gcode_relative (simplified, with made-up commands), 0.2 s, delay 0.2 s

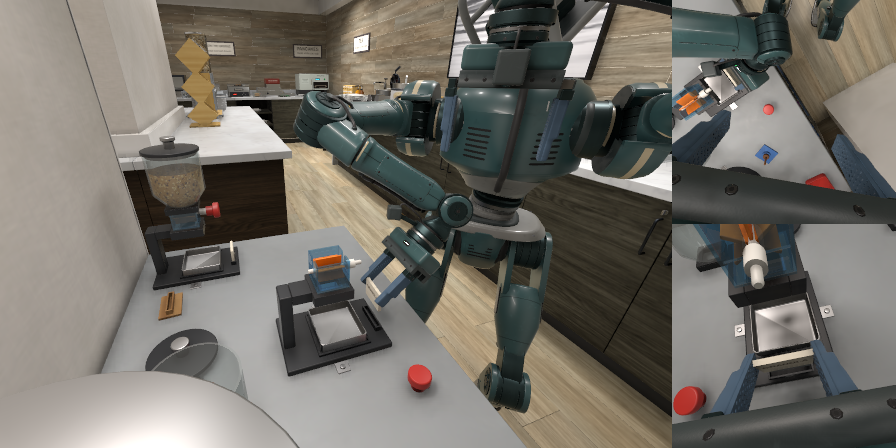R 410 -183 90, 49 -50 -71, -70 -71 2, 57. L 395 -37 376, 0 0 -100, 0 100 0, 110. Base. Camera 864 -44 461, -80 -40 -44, -44 90 1

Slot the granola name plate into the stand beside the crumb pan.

T1 G91 G1 X0.1 Y-0.1 Z-1.2 A0.0 B0.0 C0.0 S46.8
